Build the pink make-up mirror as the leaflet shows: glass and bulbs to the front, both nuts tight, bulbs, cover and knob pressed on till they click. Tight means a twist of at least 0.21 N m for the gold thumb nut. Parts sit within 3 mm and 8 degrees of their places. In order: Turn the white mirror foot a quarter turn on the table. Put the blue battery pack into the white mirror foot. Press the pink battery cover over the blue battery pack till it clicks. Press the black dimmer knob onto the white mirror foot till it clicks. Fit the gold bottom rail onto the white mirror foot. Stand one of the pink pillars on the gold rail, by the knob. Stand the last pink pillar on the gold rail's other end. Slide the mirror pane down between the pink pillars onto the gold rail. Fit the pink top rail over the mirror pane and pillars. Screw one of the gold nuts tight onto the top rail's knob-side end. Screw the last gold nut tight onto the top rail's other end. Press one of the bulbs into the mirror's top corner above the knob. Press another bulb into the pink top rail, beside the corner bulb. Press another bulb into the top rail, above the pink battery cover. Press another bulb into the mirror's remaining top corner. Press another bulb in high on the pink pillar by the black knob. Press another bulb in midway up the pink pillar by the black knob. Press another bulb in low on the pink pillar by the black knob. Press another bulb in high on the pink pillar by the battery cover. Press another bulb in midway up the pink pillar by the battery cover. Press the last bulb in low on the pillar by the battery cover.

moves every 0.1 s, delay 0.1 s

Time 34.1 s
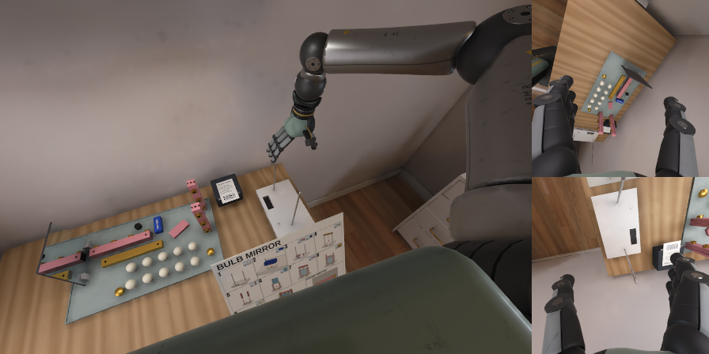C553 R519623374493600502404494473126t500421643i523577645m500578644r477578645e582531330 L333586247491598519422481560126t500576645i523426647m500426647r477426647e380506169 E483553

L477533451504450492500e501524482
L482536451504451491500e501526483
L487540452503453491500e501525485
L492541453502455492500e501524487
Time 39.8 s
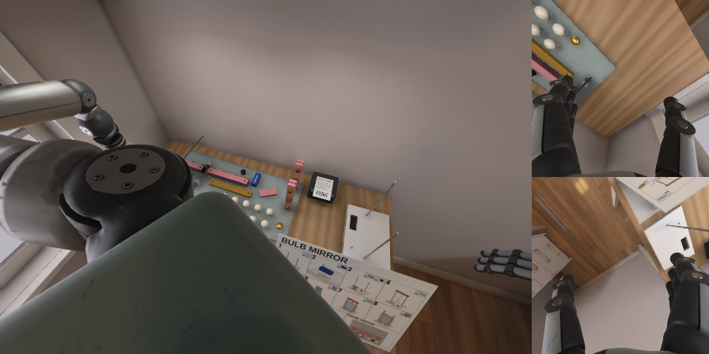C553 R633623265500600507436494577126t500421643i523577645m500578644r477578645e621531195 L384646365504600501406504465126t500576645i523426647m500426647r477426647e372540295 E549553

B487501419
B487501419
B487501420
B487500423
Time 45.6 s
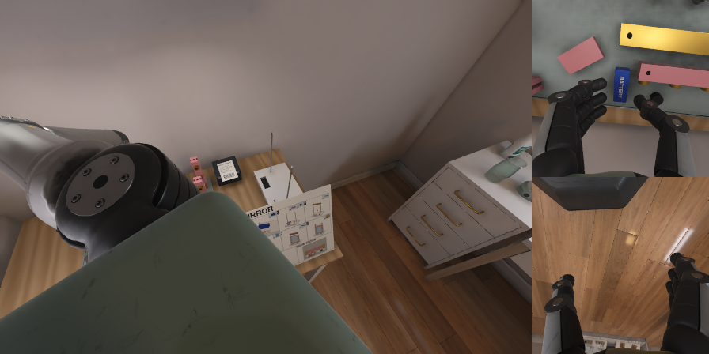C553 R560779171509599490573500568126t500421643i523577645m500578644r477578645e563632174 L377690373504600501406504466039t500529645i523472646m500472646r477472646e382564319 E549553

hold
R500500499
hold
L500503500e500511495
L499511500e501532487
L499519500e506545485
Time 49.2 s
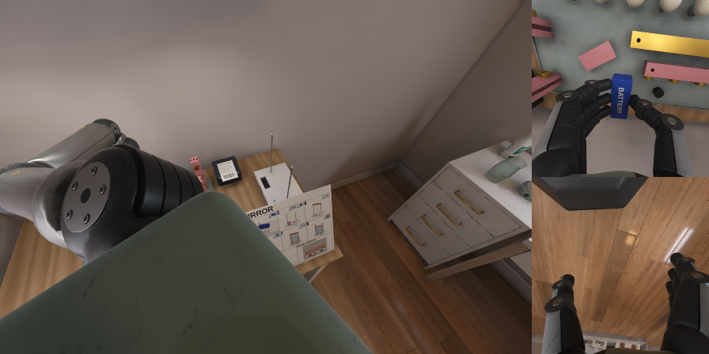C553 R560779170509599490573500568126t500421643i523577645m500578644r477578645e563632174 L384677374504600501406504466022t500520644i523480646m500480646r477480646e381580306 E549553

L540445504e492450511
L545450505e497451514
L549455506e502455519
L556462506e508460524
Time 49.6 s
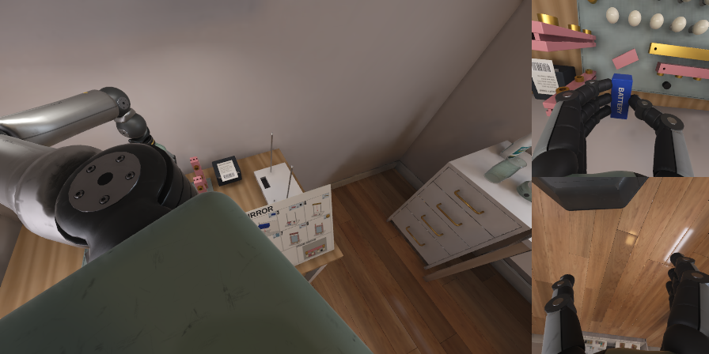C553 R560779171509599490573500568126t500421643i523577645m500578644r477578645e563631174 L401654376504600502406504466022t500520644i523480646m500480646r477480646e377559309 E549553

L561470507500500499500e513466529
Re498500501 L564484508e517480534
L566496508500500499500
L564508510
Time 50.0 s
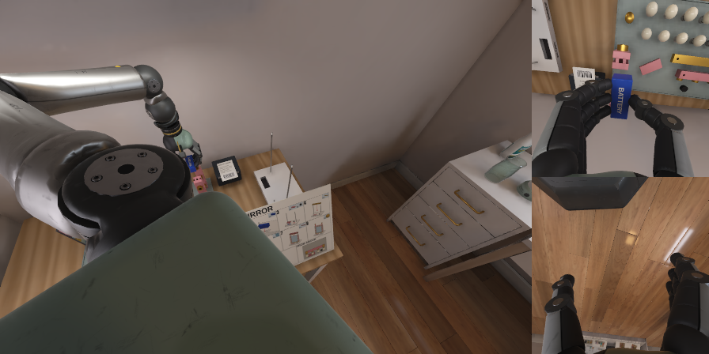C553 R559779171509599490573500568126t500421643i523577645m500578644r477578645e563632174 L428644379504600502406505466022t500520644i523480646m500480646r477480646e382545322 E549553

L562518510
L559526511
L556531510501500499500
L553535511
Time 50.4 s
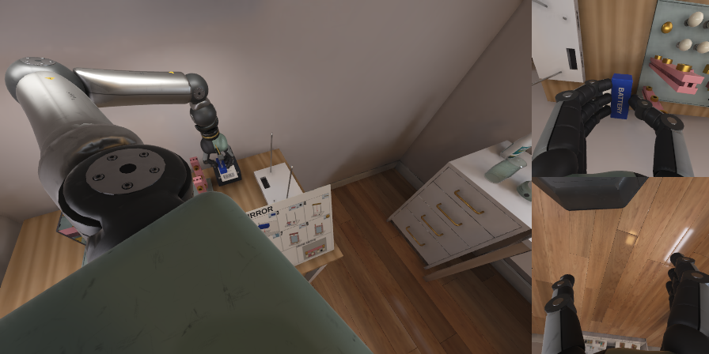C553 R559779170509599490573500568126t500421643i523577645m500578644r477578645e563632173 L454654383505600501406505466022t500520644i523480646m500480646r477480646e396550340 E549553

L551539510
L549542512
L546543512
L541541511e549520521
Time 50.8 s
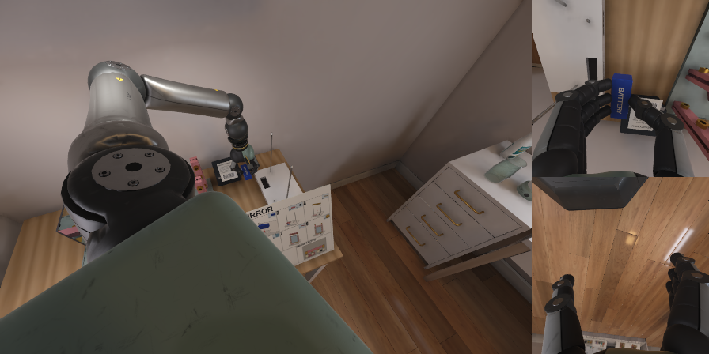C553 R559779170509599490573500568126t500421643i523577645m500578644r477578645e563632173 L476672388505600502406505466022t500520644i523480646m500480646r477480646e416558355 E549553

L536539510501501499500e547521516
L528529509
L516519504
L507508501
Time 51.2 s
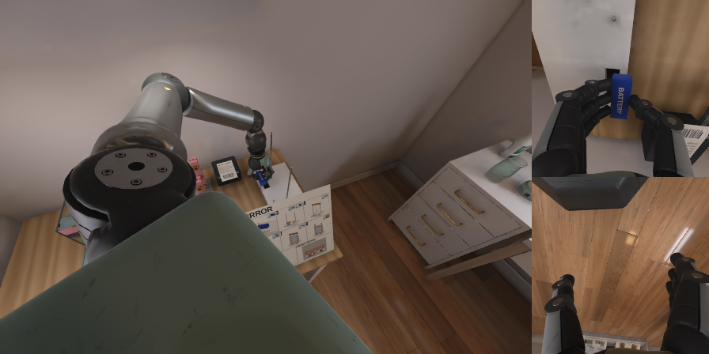C553 R559779170509599490573500568126t500421643i523577645m500578644r477578645e562632173 L490688392505600502406506467022t500520644i523480646m500480646r477480646e435567362 E549553

L502502499
hold
hold
L504507503t500480492i500512496m500512496
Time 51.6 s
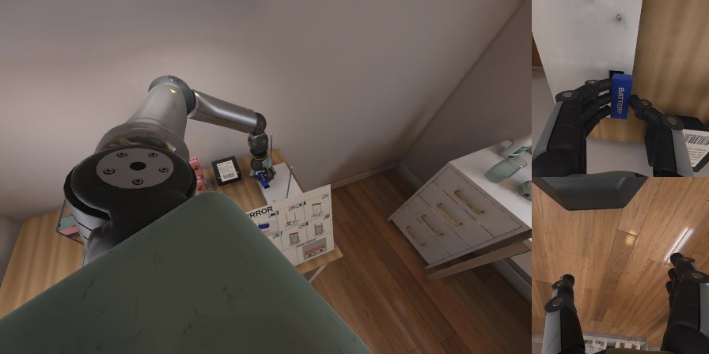C553 R559779170509599490573500568126t500421643i523577645m500578644r477578645e563632173 L492689393506600502406506467022t500520644i523480646m500480646r477480646e439569362 E549553

L507516506
L507517505501500501500
L504513503
L501508500
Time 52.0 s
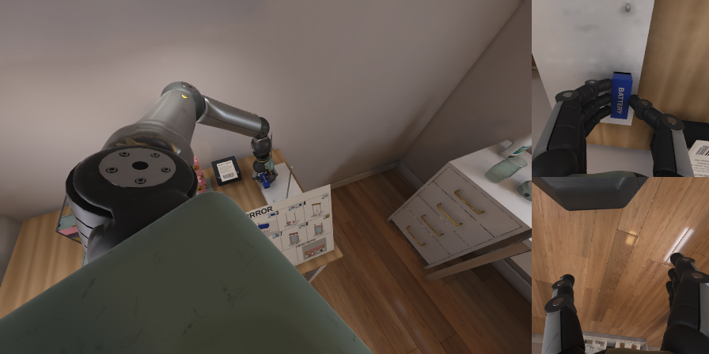C553 R559779170509599490573500568126t500421643i523577645m500578644r477578645e562632173 L494696395505600503406506467022t500521644i523480646m500480646r477481646e444573362 E549553

L499505499
Lr500512496
hold
hold
L500501499
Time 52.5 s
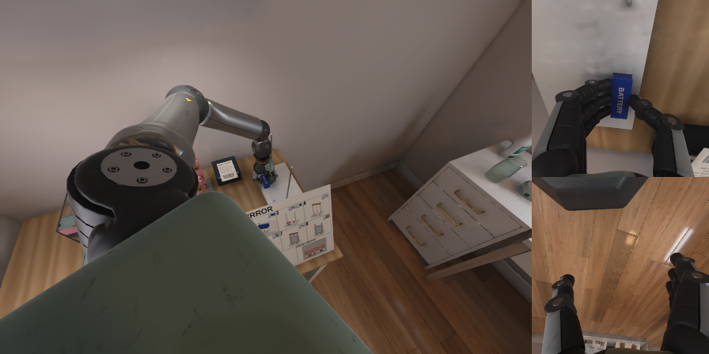C553 R559779170509599490573500568126t500421643i523577645m500578644r477578645e563632173 L495698395505600503406506467022t500521644i523480646m500480646r477481646e446575362 E549553

L500503499
L500503499
hold
hold
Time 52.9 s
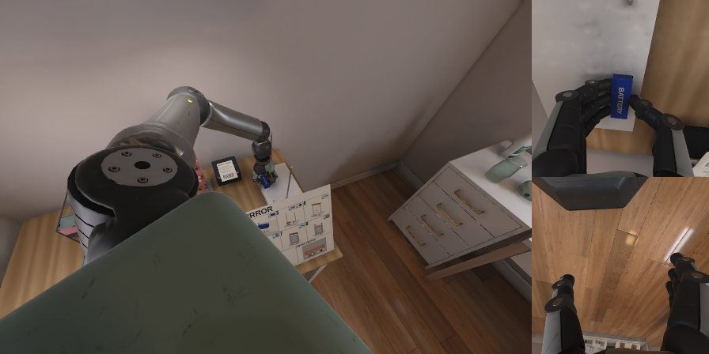C553 R559779170509599490573500568126t500421643i523577645m500578644r477578645e562632173 L495699395505600503406506467022t500521644i523480646m500481646r477481646e446575362 E549553

hold
Lt500490496i500506498m500506498r500506498
Lt500501500i500501500m500501500r500501500
Li500499500m500499500r500499500
hold
Lt500499500i500499500m500499500r500499500
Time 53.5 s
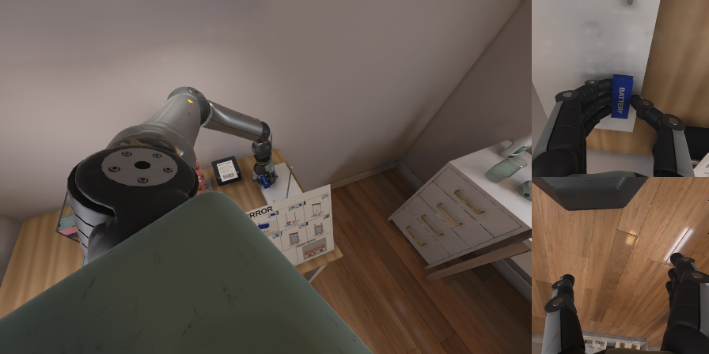C553 R559779170509599490573500568126t500421643i523577645m500578644r477578645e562632173 L495700395505600503406506467025t500523645i523480646m500480646r477480646e446575362 E549553

Lt500500499i500499500m500499500r500499500
Lt500504500i500495500m500495500r500495500
Lt500507500i500494500m500494500r500494500
L500499499t500506500
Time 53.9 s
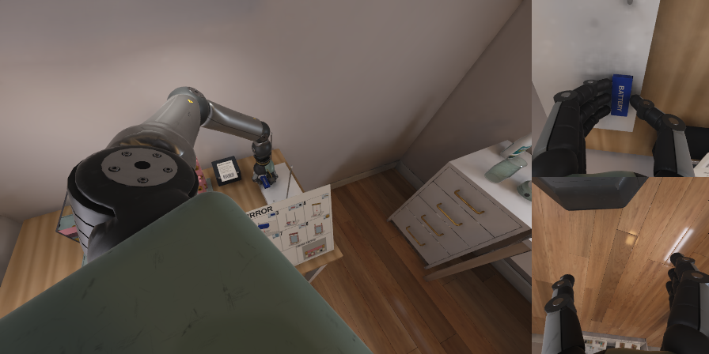C553 R559779170509599490573500568126t500421643i523577645m500578644r477578645e562632173 L495700395505600503406506467028t500524644i523478646m500478647r477478647e446575362 E549553

Li500497500m500497500r500497500
L499493499t500502500i500498500m500498500r500497500
L497481498t500505501i500495500m500495500r500495500
L489471495t500505501i500495500m500494500r500495500
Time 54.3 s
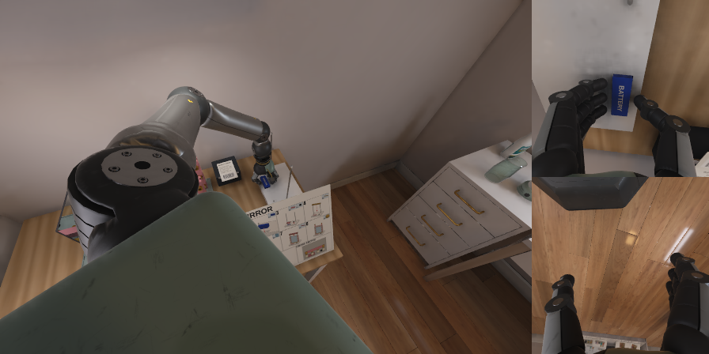C553 R559779170509599490573500568126t500421643i523577645m500578644r477578645e562632173 L494699395505600503406506467039t500529644i523472647m500473647r477472647e446575362 E549553

L478467491i500496500r500496500
L468463487500503500500t500503500m500498500
L464457486499509500500
L461455486499513501500i500499500
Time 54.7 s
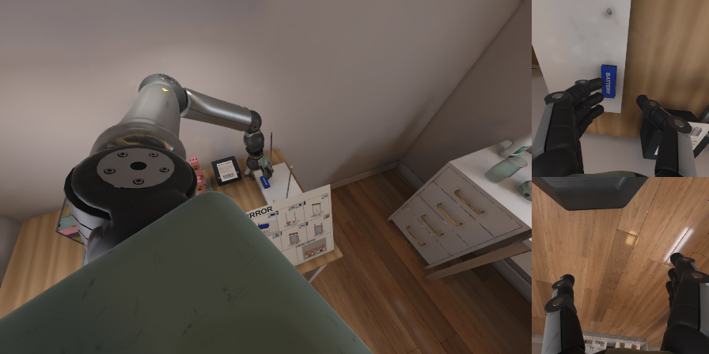C553 R559779170509599490573500568126t500421643i523577645m500578644r477578645e562632173 L486685392505600503405506468049t500534645i523468647m500467647r477468647e431566361 E549553

L459455487499514501500
L457457488499515501500
L453458488498515501500
L450462488498515501500
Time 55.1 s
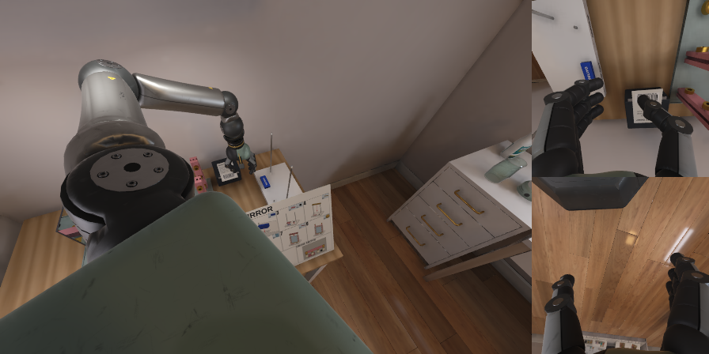C553 R559779170509599490573500568126t500421643i523577645m500578644r477578645e563632173 L468666387505600502401505489050t500535645i523467647m500467647r477467647e411555352 E549553

L447465489499516501500e462487467
L446471490499515501500e465492466
Re499500501 L442475490499515501500
L441483490499516501500
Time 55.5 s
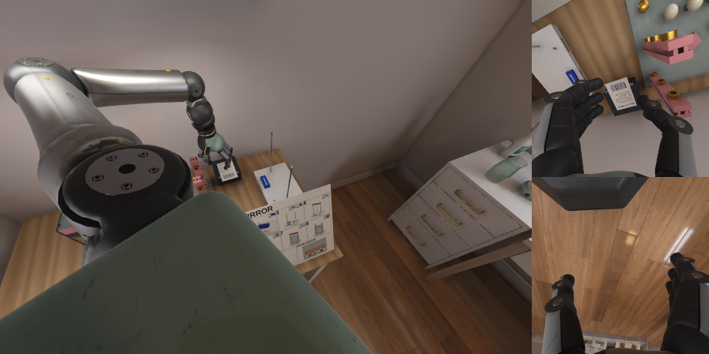C553 R560778171509599490573500568126t500421643i523577645m500578644r477578645e563631173 L442649383504600499401505514050t500535645i523467647m500467647r477467647e390548334 E549553

L439491489499517501500e478490468
L440502488500517501500e482493470
Re500500499 L443514488500516500500e487493477
L449528487500516500500e492496485
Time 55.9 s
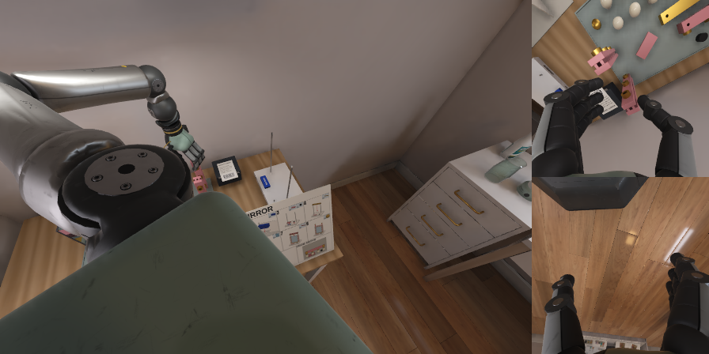C553 R559778171509599490573500568126t500421643i523577645m500578644r477578645e564631173 L420647380504600497407504536050t500535645i523467647m500467647r477467647e384545324 E549553

L459542487501515501500e496501494
L471552486501513501500
L484556486501510500500
L492556486501508500500
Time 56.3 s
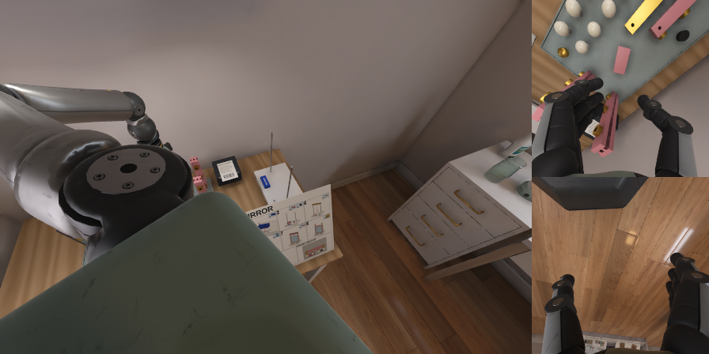C553 R560779171509599490573500568126t500421643i523577645m500578644r477578645e563632174 L401665375503600496417505555050t500535645i523467647m500467647r477467647e383546322 E549553

L499552488502507500500
L503542490502505500500e518508527
L504529493501503500500e519505526
L503517494500502500500e513504516
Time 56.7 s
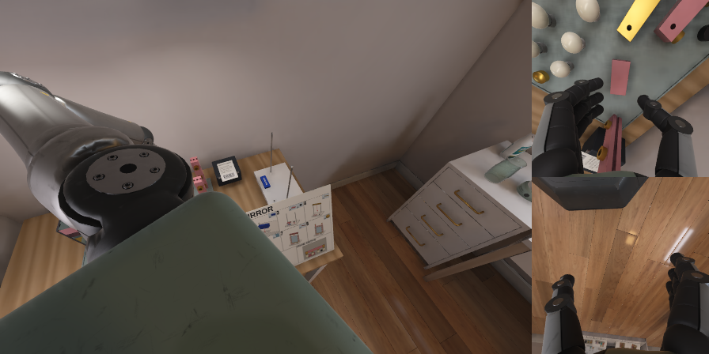C553 R560779170509599490573500568126t500421643i523577645m500578644r477578645e563632173 L399688370503600497423504564050t500535645i523467647m500467647r477467647e389551332 E549553

Le505502506
hold
hold
L500499499
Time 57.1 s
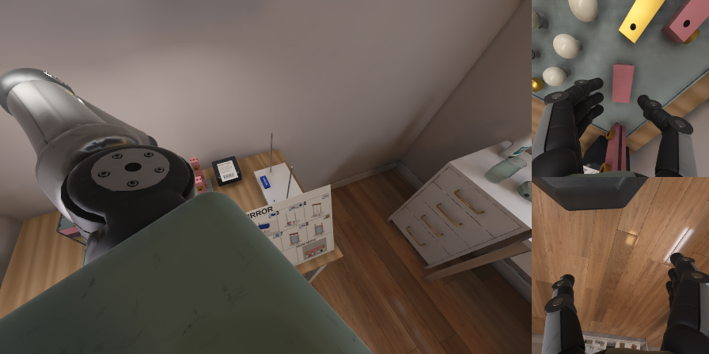C553 R560779170509599490573500568126t500421643i523577645m500578644r477578645e562632174 L400692368503600497424504565050t500535645i523467647m500467647r477467647e392552336 E549553

L500506500
L500519500e519507522
L500525499
L501524498
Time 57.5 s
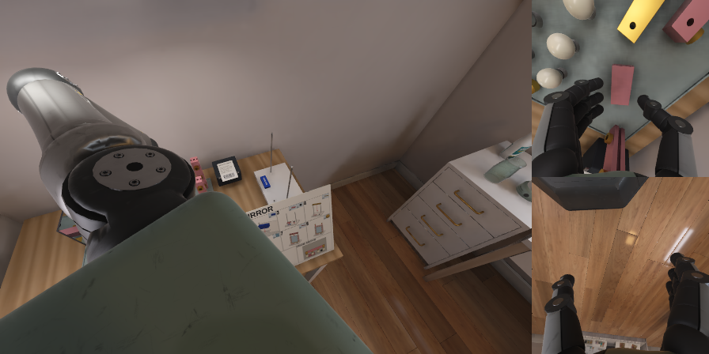C553 R560779171509599490573500568126t500421643i523577645m500578644r477578645e563632174 L400698369503600497424504565050t500535645i523467647m500467647r477467647e399555343 E549553

L501516499
L500507497
hold
hold
